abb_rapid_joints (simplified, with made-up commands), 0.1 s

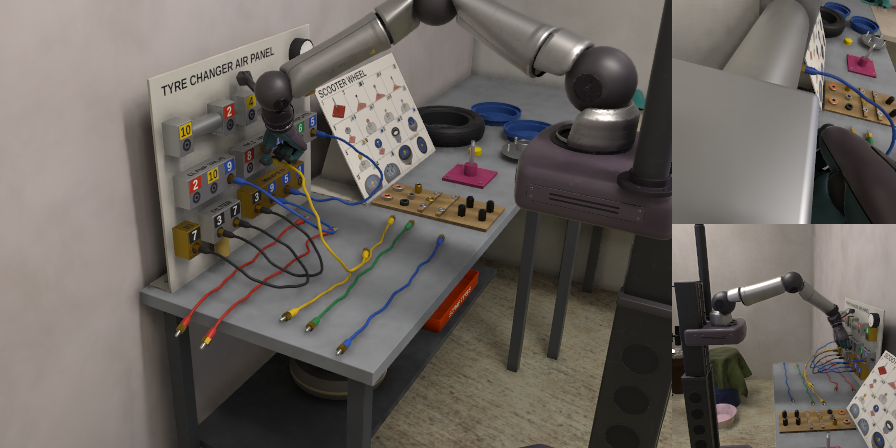R joints 10 74 48 65 91 -74 -19, 713 44 992, 42 10 -90, -14 -97 -17, 0, tips 10 36 105, 18 57 109, 6 45 63, -10 43 55, -22 42 50. Torso joints 847. Base. Camera -173 1310 1616, 44 -78 -45, -87 -50 1
MoveAbsJ [10.4,74.1,48.0,65.2,91.3,-74.2,-19.2], v10, fine, tool0;
g_MoveTo 0.3;
Set_thumb [10.2,35.8,105.2];
Set_index [18.3,57.0,108.9];
Set_middle [6.3,45.2,62.9];
Set_ring [-10.3,42.9,55.4];
Set_little [-21.7,42.3,50.3];
Set_torso [846.6];
Set_base [0.0,0.0,0.0];

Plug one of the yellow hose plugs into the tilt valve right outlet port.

MoveAbsJ [11.0,73.6,48.1,66.5,91.1,-73.7,-18.8], v60, fine, tool0;
g_MoveTo 0.0;
Set_thumb [19.9,55.8,93.2];
Set_index [23.3,34.8,92.8];
Set_middle [6.3,45.2,63.0];
Set_ring [-10.4,42.9,55.1];
Set_little [-22.0,42.5,50.0];
Set_base [0.3,-0.1,0.0];
